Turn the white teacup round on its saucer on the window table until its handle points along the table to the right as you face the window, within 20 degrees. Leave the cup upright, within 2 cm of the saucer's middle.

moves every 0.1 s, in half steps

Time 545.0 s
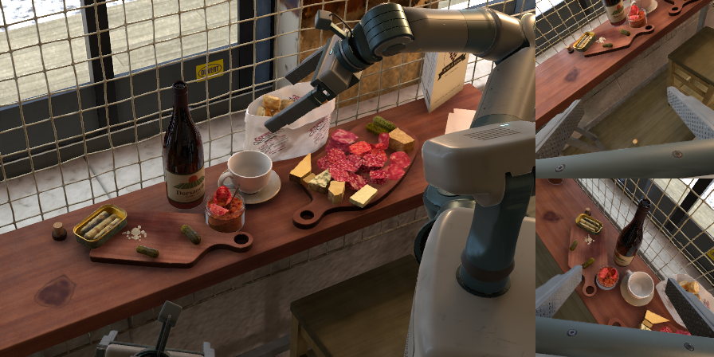C538 R507723594437573527528489595128e620703612 L462754476493562578599514497128e465766358

R502498497 L502498497
R499502502502498497500
R495508509504494493500
R488518521506488485500
R483528534507482479500
R477538545510474471500
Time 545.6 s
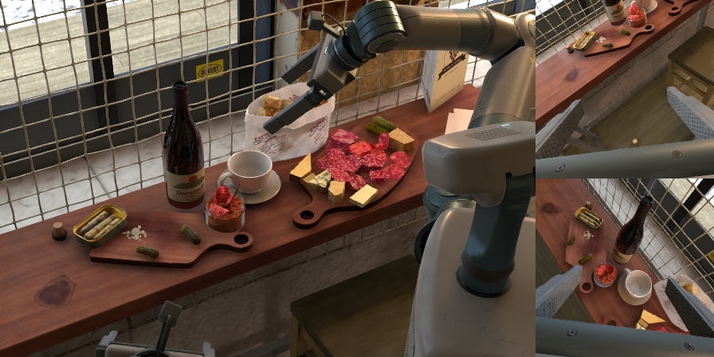C538 R505725597440576526522485596128e618703613 L462754476493562578599514497128e465765358

R473548551511468467500
R471554555513466464500
R470558557512464463500
R471560555511462465500
R472564553509460464500
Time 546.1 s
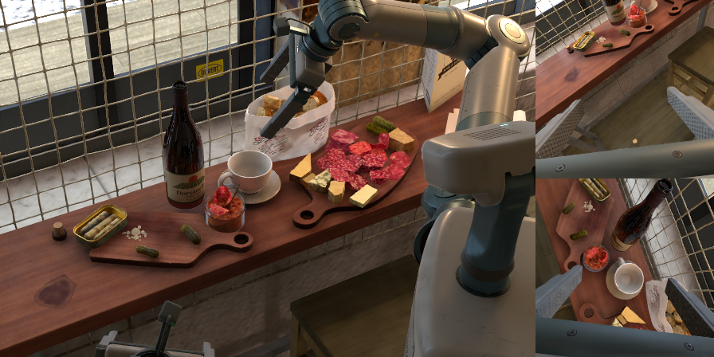C538 R500735607454587519496476597128e607707617 L462754476493562578599514497128e465765358

R474566550506460464500
R475570548506460464500
R477572545505460466500
R478574543504458465500
R483578539503458467500
